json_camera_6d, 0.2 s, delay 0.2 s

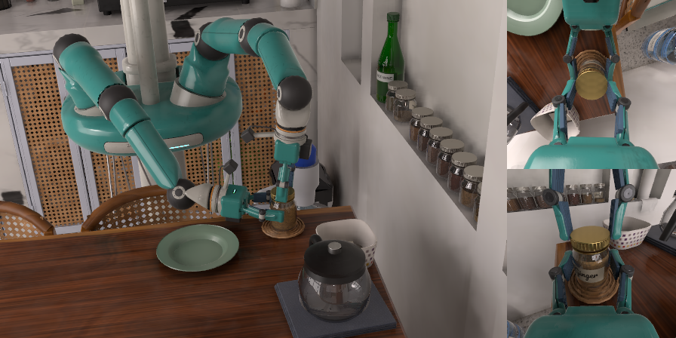R 63 88 1575, 98 13 -15, -19 47 -86, 59. L 69 45 1550, -7 87 49, 24 -46 86, 52. Camera 1633, -5 -89 -46
{"right": {"position": [0.063, 0.088, 1.575], "rotation": [0.040, -0.875, -0.482, -0.193, 0.467, -0.863], "gripper": 0.059}, "left": {"position": [0.069, 0.045, 1.550], "rotation": [-0.969, -0.174, 0.173, 0.236, -0.460, 0.856], "gripper": 0.052}}

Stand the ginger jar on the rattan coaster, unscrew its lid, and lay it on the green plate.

{"right": {"position": [0.064, 0.088, 1.575], "rotation": [0.037, -0.876, -0.481, -0.200, 0.465, -0.863], "gripper": 0.049}, "left": {"position": [0.069, 0.044, 1.554], "rotation": [-0.850, 0.171, -0.499, -0.524, -0.370, 0.767], "gripper": 0.043}}
